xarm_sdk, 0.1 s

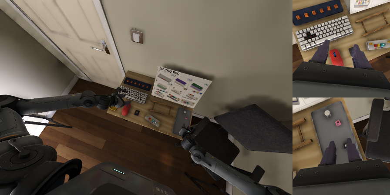R 384 -263 71, 60 -10 -79, -16 -99 0, 30. L 405 250 201, 51 -29 -81, -50 -87 0, 60. Base. Camera 213 19 902, 34 12 -93, 34 -94 0
right.set_servo_cartesian([384.4, -263.0, 71.2, 179.8, -37.6, -9.1])
right.set_gripper_position(273)
left.set_servo_cartesian([405.1, 249.9, 200.7, -179.9, -36.1, -29.8])
left.set_gripper_position(545)
base.move(0.0, 0.0, 0.0)

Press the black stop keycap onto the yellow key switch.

right.set_servo_cartesian([385.3, -271.8, 55.7, 179.9, -37.5, -8.8])
left.set_servo_cartesian([405.1, 250.3, 200.7, -179.9, -36.1, -29.9])
base.move(0.0, -0.1, 0.0)
